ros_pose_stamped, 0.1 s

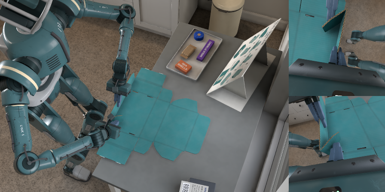R 380 -96 831, 7 77 -64, 100 -9 0, 0. L 351 4 838, -3 -41 -91, -100 9 -1, 3. Base. Camera 842 -841 2322, -21 52 -83, 95 30 -5
right_pose: {position: {x: 0.3796, y: -0.0963, z: 0.8308}, orientation: {x: -0.669, y: -0.609, z: -0.315, w: 0.285}}
right_gripper: {position: 0.0000}
left_pose: {position: {x: 0.3509, y: 0.0040, z: 0.8375}, orientation: {x: 0.658, y: -0.722, z: 0.146, w: 0.154}}
left_gripper: {position: 0.0027}
base: {forward: 0.0000, left: 0.0000, turn_left: 0.000}

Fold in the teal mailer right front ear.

right_pose: {position: {x: 0.3585, y: -0.0722, z: 0.8317}, orientation: {x: -0.669, y: -0.609, z: -0.317, w: 0.285}}
left_pose: {position: {x: 0.3504, y: 0.0033, z: 0.8372}, orientation: {x: 0.656, y: -0.724, z: 0.144, w: 0.156}}
left_gripper: {position: 0.0000}
base: {forward: 0.0001, left: 0.0000, turn_left: 0.000}
